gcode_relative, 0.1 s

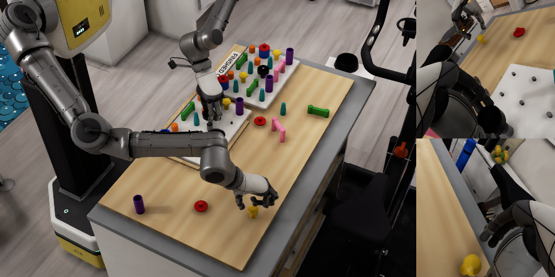R 826 -207 901, 0 0 -100, 79 61 0, 53, tips 13 16 134, 26 86 135, 7 86 135, -11 44 71. L 541 33 931, 0 0 -100, -85 52 0, 37, tips 14 -23 134, 26 -76 135, 7 -75 136, -11 -46 60. Base. Camera 1244 -1077 2190, -37 58 -72, 87 50 -5

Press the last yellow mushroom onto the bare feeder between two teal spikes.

T1 G91 G1 X0.0 Y0.0 Z0.0 A0.0 B0.0 C0.0 S51.4
T1 M100 (thumb) -0.3 2.0 0.0
T1 M100 (index) -0.5 -1.3 0.0
T1 M100 (middle) 0.0 -1.0 0.0
T2 G91 G1 X0.0 Y0.0 Z0.0 A0.0 B0.0 C0.0 S21.8
